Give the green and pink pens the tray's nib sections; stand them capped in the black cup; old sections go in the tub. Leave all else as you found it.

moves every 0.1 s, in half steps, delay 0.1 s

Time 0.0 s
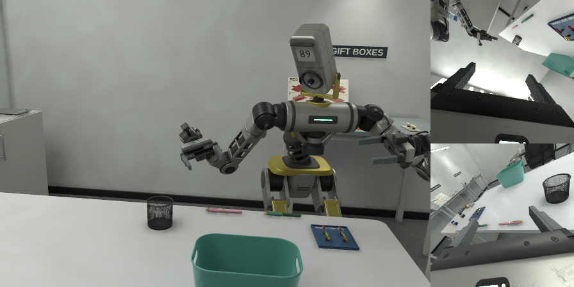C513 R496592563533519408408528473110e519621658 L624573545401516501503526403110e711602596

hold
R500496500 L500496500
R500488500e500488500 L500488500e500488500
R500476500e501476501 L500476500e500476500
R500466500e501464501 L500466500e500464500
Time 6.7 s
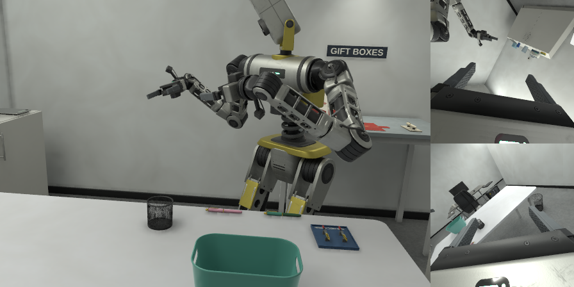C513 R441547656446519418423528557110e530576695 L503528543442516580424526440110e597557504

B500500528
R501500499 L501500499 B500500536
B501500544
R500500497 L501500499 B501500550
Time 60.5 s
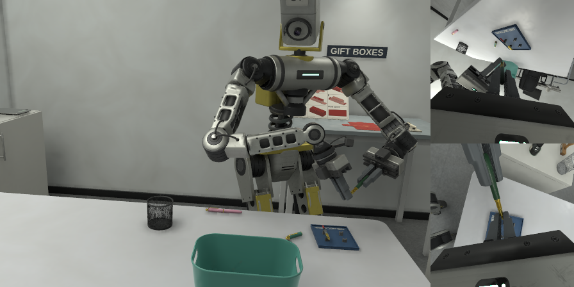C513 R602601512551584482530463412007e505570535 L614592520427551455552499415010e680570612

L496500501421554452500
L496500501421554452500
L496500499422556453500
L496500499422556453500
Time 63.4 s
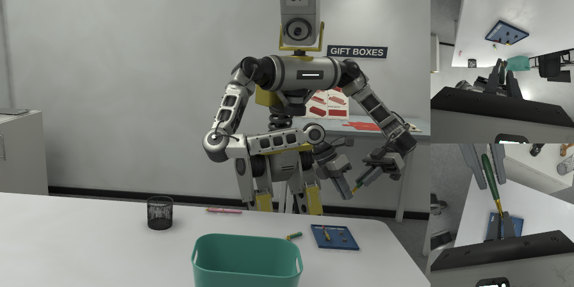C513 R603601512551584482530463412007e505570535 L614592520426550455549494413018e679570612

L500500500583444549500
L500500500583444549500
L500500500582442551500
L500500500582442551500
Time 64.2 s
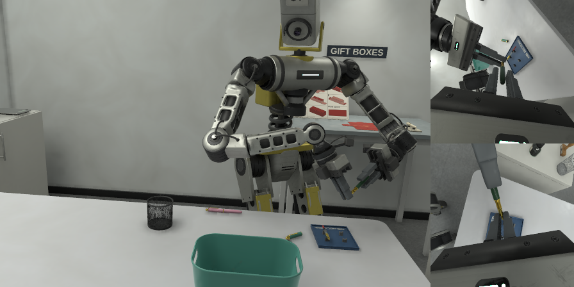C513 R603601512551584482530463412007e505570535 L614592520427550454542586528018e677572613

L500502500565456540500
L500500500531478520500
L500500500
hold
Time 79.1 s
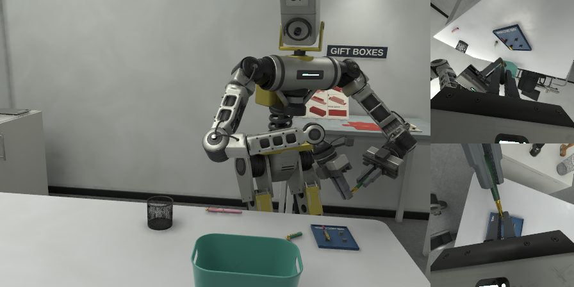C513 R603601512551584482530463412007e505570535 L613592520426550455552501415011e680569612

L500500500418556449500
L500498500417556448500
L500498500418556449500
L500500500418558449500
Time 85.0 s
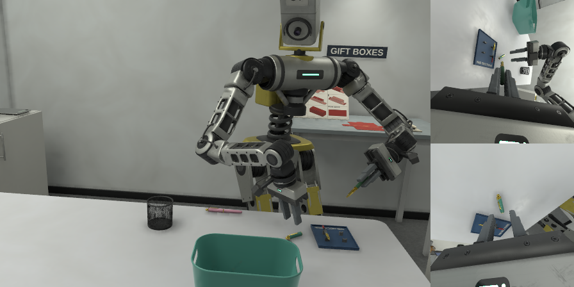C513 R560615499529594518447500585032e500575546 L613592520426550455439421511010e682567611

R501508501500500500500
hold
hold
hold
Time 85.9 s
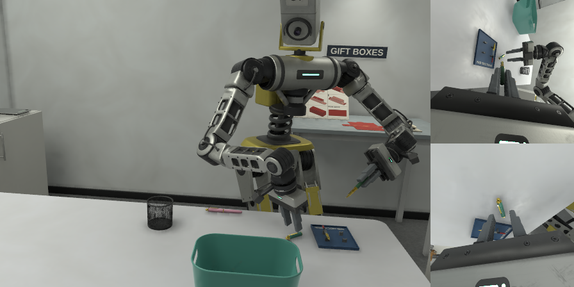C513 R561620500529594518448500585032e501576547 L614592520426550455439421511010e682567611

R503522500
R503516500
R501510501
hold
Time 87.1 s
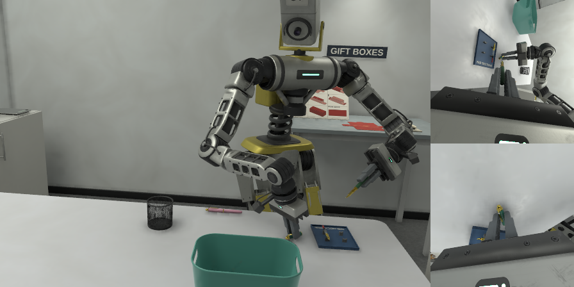C513 R562626500529594518448500586011e502578548 L614592520426550455439421511010e682567611

hold
R503488500501500499500
R511474503503500494500
R540460508510498482500
R572452515520498469500
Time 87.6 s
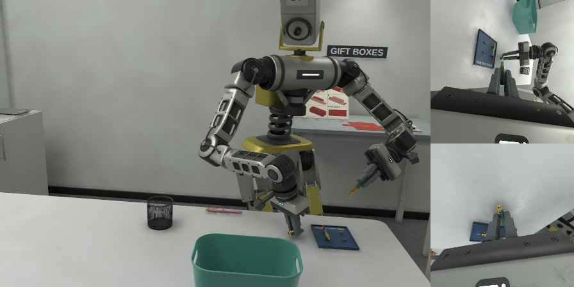C513 R565621501535591521448500585011e503577547 L613592520426550455439421511010e682567611

R596448520527498459500
R603446521530498453500
R591450520525498458500
R571458517517500469500
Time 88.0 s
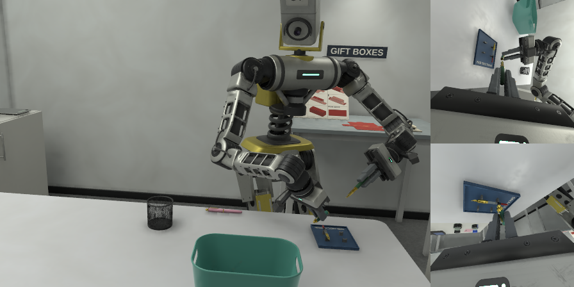C513 R586610505560571538446500584011e515580545 L614592520426550455439421511010e682567611

R548472514510500484500
R528484514e520508506
R516490510501500499500
R508494506
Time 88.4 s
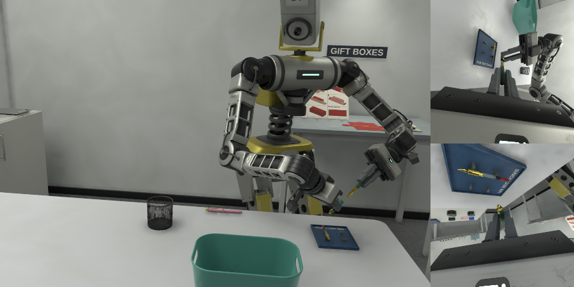C513 R593606508565564541446500584011e519581545 L613592520426550455439421511010e682567611

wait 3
R500500500
R503498500
R507496501
R508496503
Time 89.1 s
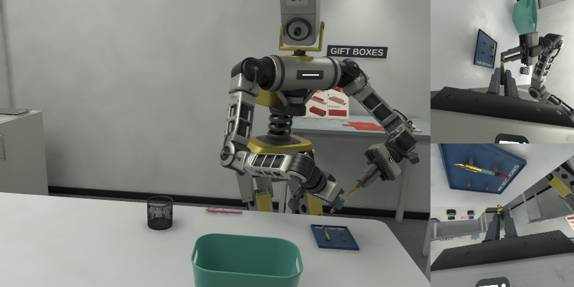C513 R594605508565564541447500585011e520581545 L614592520426550455439421511010e682567611

R508496503
R508494503
R508494506
R508494506
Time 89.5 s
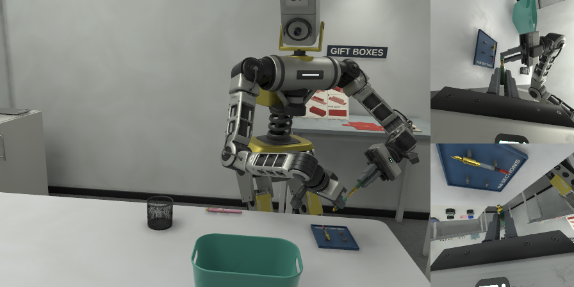C513 R596604509565564541447500585011e521581545 L614592520426550455439421511010e682567611

R507494504
R506496503
R504498501
R501498501
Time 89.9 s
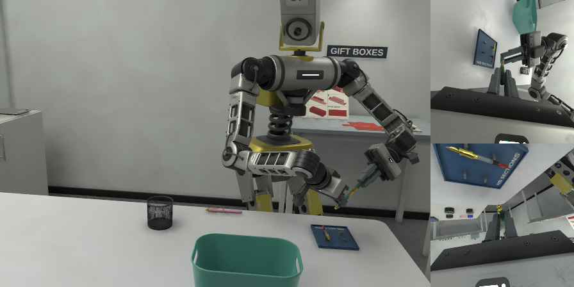C513 R597603510565564541447500585011e521581546 L614592520426550455439421511010e682567611

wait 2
R500500500
hold
R503500500
R503498500
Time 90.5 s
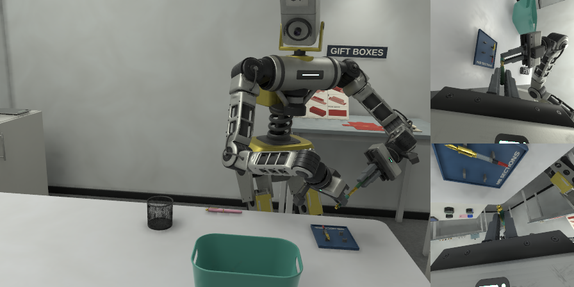C513 R598603510565564541447500585011e521581546 L614592520426550455439421511010e682567611

R504496501
R506496503
R507496504
R508496506500500497500
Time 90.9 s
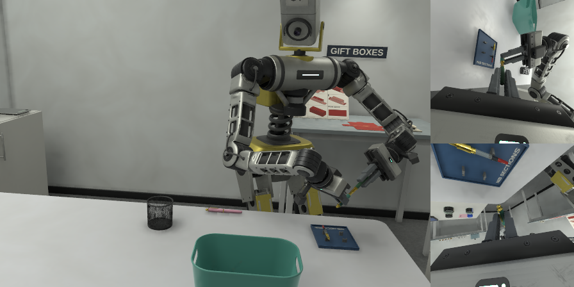C513 R599602510565564541447500585011e522581545 L614592520426550455439421511010e682567611

R508498506500498494500
R508500503501496493500
R508500503503496494500
R508498503501498496500 L499500501501500501500
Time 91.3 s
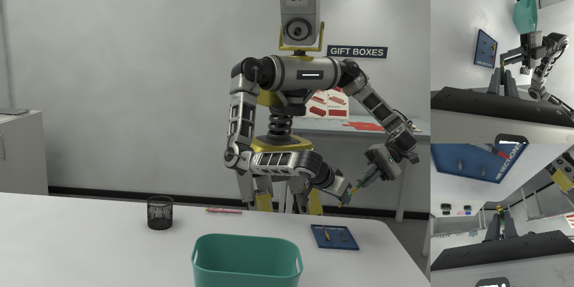C513 R601602511567561543445501583011e523582546 L614592520427551454439421511010e682567611

R508496506
R508494506
R508494506
R507494504500502503500
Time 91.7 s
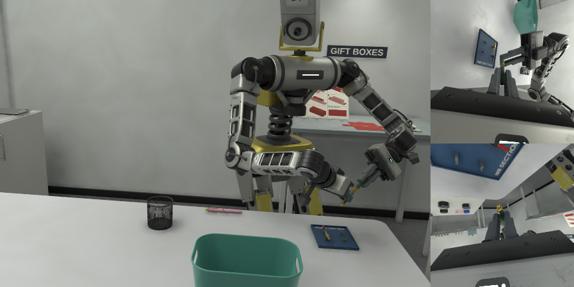C513 R602601512567560543445502583011e523582546 L614592520427551455439421510010e682567612

R507494504499502504500
R504492504497504506500
R503496503
hold
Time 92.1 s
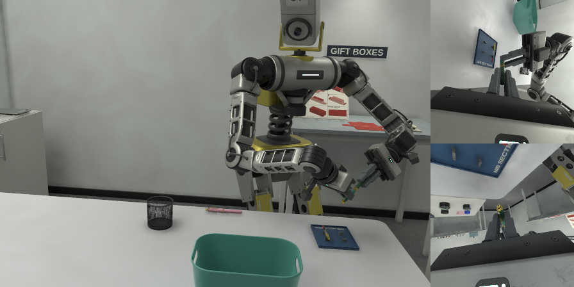C513 R603599513566563541446501584011e524582546 L613592520426550455440421510010e682567612

hold
hold
R504496501
R508492506500500503500
R514490508 L500500500
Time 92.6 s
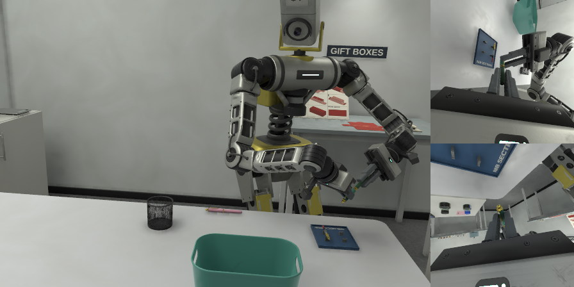C513 R604599514565564541446500584011e524582546 L613592520426550455440421510010e682567611

R514490508500500500500
R517488511
R520486514
R520486514
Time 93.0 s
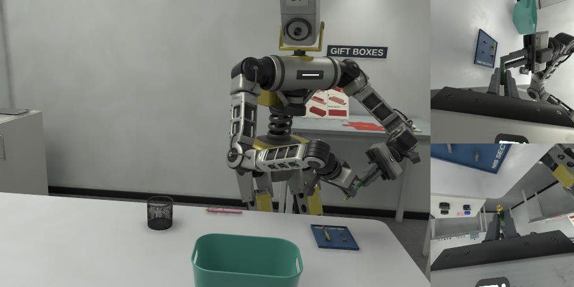C513 R605598515564565540447500585011e525582546 L615591520426550455440421510010e682567612

hold
R508496506
R497502500
R490506496
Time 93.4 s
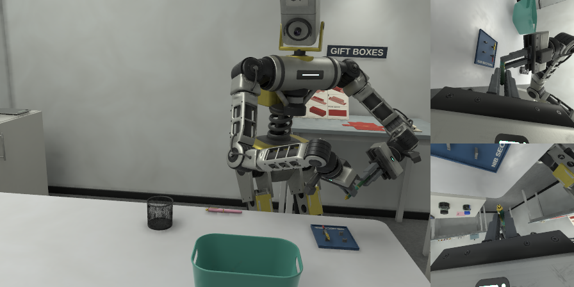C513 R605598515564565540447500585011e525582545 L615591521426550455440421510010e683567612

R487508493
R492506494
hold
hold
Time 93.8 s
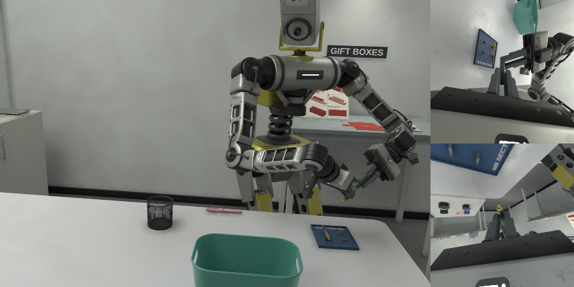C513 R604599514565564541446500584011e524582546 L613592520427551455439421510010e682567611

L500500500500500500500
hold
hold
hold
L500500500
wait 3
L501500501500500500516
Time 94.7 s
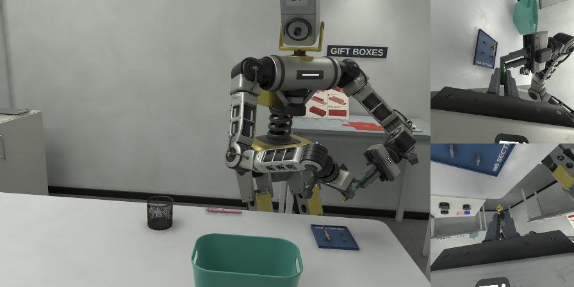C513 R604599514565564541446500584011e524582546 L613592520427551455439421510010e681567611

hold
hold
hold
R500500500
R496502496
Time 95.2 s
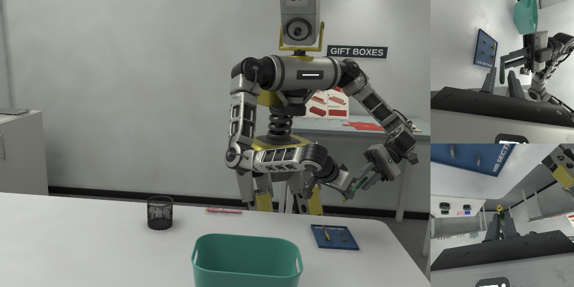C513 R603599514565564541446500584011e524582546 L613592520427551455439421510026e682567611

R489508492
R476516487
R463524480
R446520483494498503500
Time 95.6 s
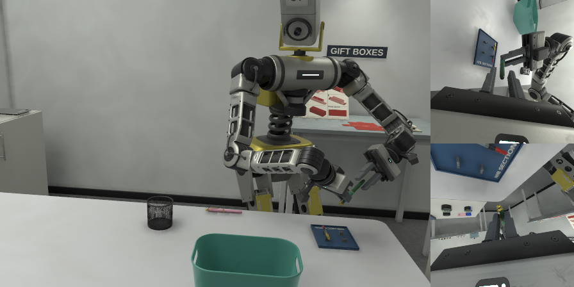C513 R600602512565564541446500584011e522582545 L613593520427551455439421510026e682567611

R431508493486494509500
R411492510476490513500
R395478523467486518500
R385470530463484523500e388464519
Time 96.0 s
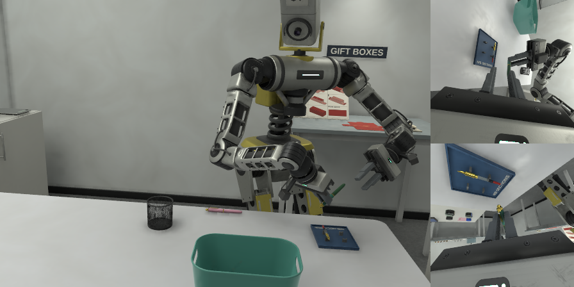C513 R583602511558573535442508581011e511580547 L613593520427551455439421510026e682567611

R383468527460484526500e384450520
R380468513460484526500e393444523
R377470496460484526500e404440526
R376472478462484524500e412436528
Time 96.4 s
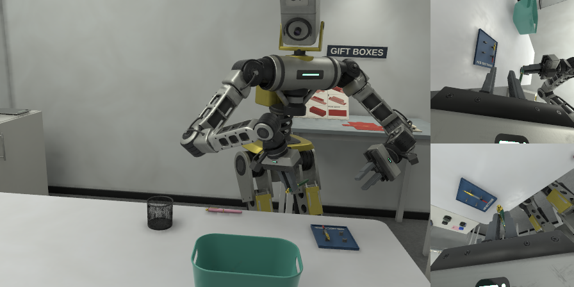C513 R554595515538592513429520568011e482567553 L613593520427551455439421510026e681567611

R376474463462484524500e422436535
R377476456463484523500e438446545
R377478453465486521500e453462555
R376482458466488520500e468482567
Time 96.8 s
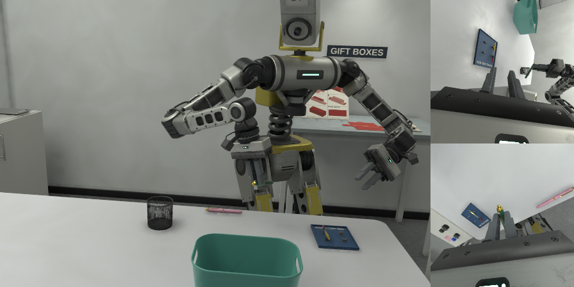C513 R528589506522597490419524553011e469556563 L613592520427551455439421510026e681567611

R373484466466488520500e480500579
R371484479467488521500
R370486492469488520500
R370486503467488518500
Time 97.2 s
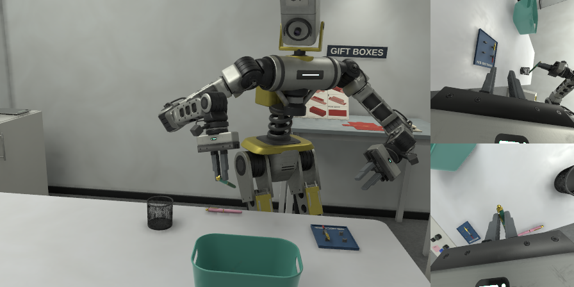C513 R504586502512595471412523541011e466556576 L613592520427551455439421510026e682567611

R373488517466490520500e530528609
R380488535465490521500
R388490552463488523500
R412490568459484524500
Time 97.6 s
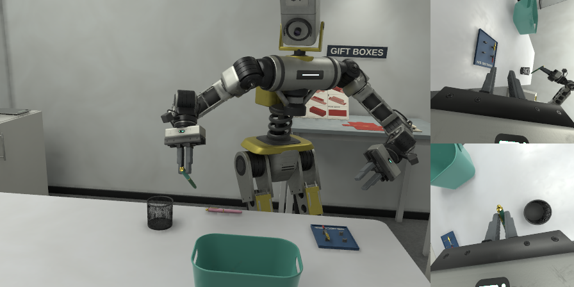C513 R478583507502586449406519527011e471561599 L613593520427551455439421510026e682567611

R439490584456482527500e610516638
R469490585456484527500e642530613
R492492576459486524500e647532579
R499496555472488517500e608516548
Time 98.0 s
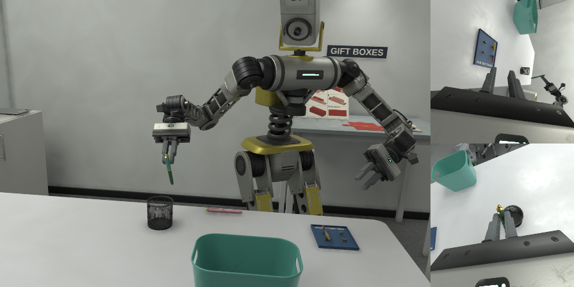C513 R467581524495565424401506511011e494565626 L613592520427551455439421510026e682567611

R490500533484494510500
R484502516494498506500
R487502507
R492500503
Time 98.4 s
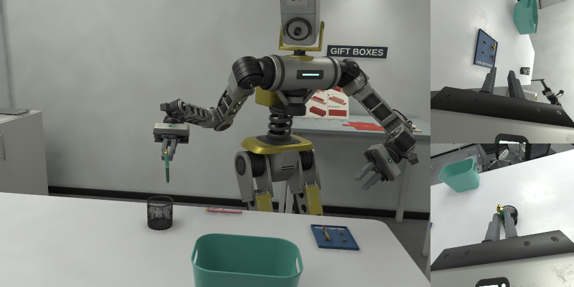C513 R465580530494556417400500507011e509567633 L613592520427551455439421510026e681567611

hold
hold
hold
R500500489
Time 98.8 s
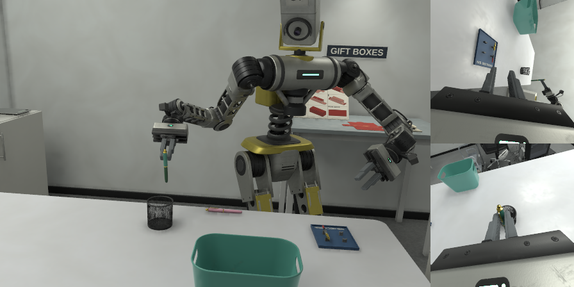C513 R464580531494556418400500507011e508567633 L613593520427551455439421510026e681567611

R497502475
R494502455
R494504438
R494508432
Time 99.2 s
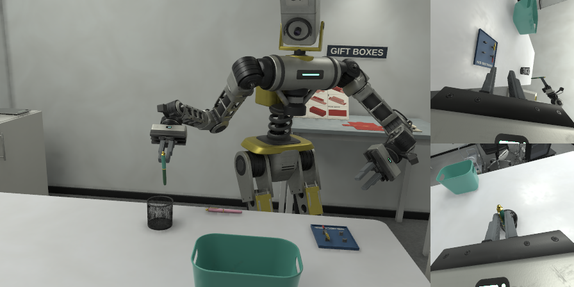C513 R464581522494557418400500507011e502570627 L613592520427551455439421510026e681567611

R494518438
R496532453
R497546469
R497556483
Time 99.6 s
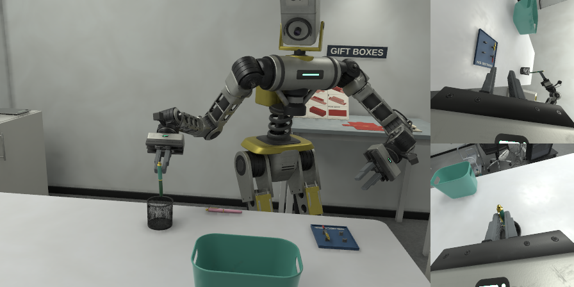C513 R463587511494557418400500507011e498574618 L613592520427551455439421510026e681567611

R499562493
R499562499
R500556500
R500544500
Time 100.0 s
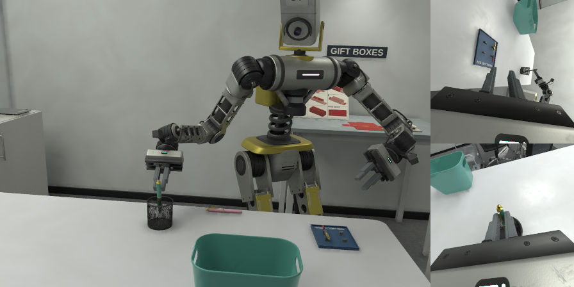C513 R462600510494556418400500507011e502577617 L613592520427551455439421510026e681567611

R501532501
R501520501
R500510500
hold
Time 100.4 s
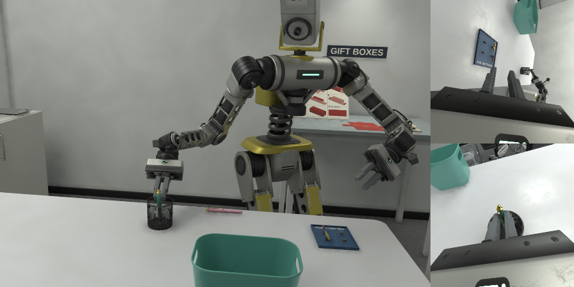C513 R463605510494556418400500507011e503577617 L613592520427551455439421510026e681567611

hold
R500500500500500500523
hold
hold
hold
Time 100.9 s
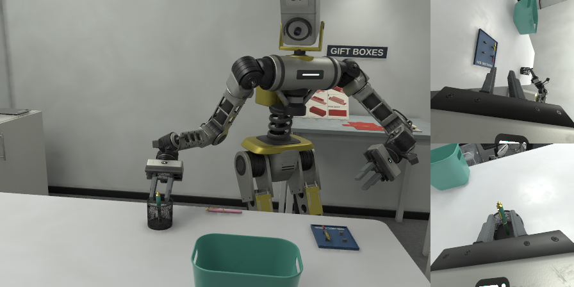C513 R462605510494556418400500507034e503577617 L613593520427551455439421510026e681567611

hold
R500494508
R501484516
R501472527
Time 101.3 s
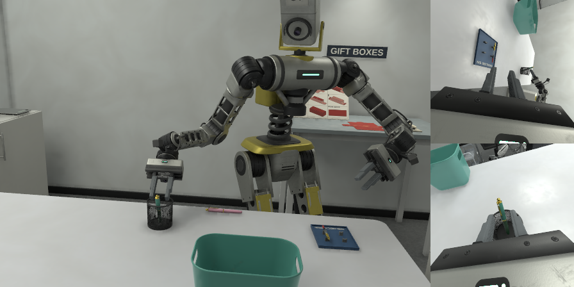C513 R463604512494557418400500507034e503576618 L613592520427551455439421510026e681567611

R506464534500498500500
R520464531501488501500
R538468521504476504500
R558476510507460507500
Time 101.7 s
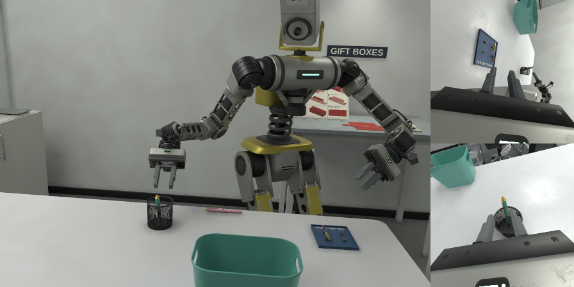C513 R467596518500558418400498498034e502571625 L613592520427551455439421510026e681567611

R575486504511446508500
R581496507513438510500e449474497
R579502511513436510500e450476490
R574508520513436510500e462488482
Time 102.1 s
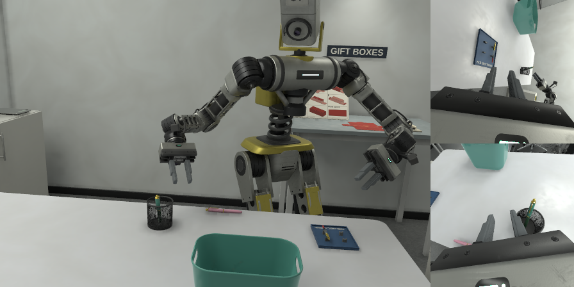C513 R481595519525564428408494462034e495567626 L613593520427551455439421510026e681568611

R567514530513436510500e473498476
R557522537513436510500e470494479 L500500500
R548528542513436510500
R540536548513436510500e469490477
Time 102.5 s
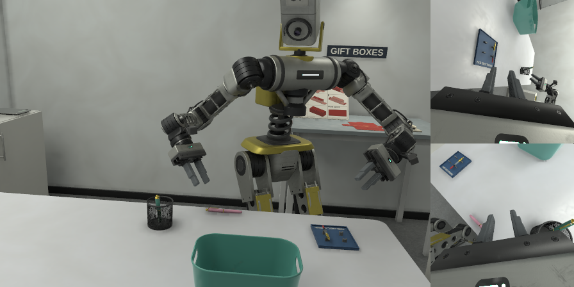C513 R495598526549573453436493423034e488564622 L613592520427551455439421510026e682567611

R530542552513436510500e482502473
R520544551511440508500e479498476
R513546547511446508500e473490479
R509542537507462507500
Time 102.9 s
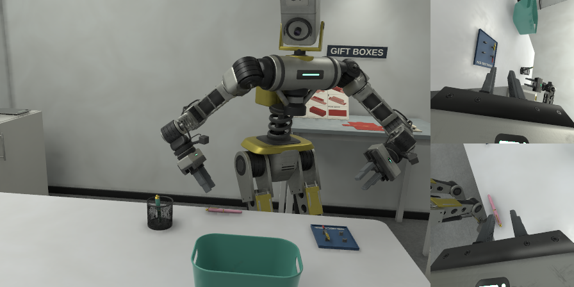C513 R501609538558580488482498402034e481562615 L613592520427551455439421510026e682567611

R507534521504476504500
R506524508
R504514501
R503506500
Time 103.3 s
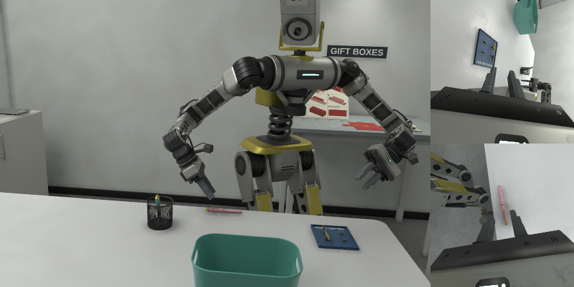C513 R502614540558581496493500400034e479562614 L613592520427551455439421510026e682567611

R500502500500500500500
hold
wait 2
R504506499
R508516497
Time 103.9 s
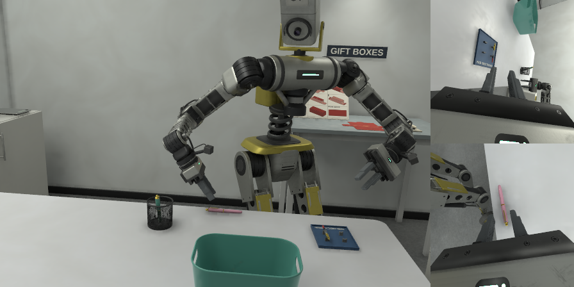C513 R502615541558581496493500400034e480562614 L613592520427551455439421510026e682567611

R511528497500500503500
R513536496
R514534497
R511528497500502500500
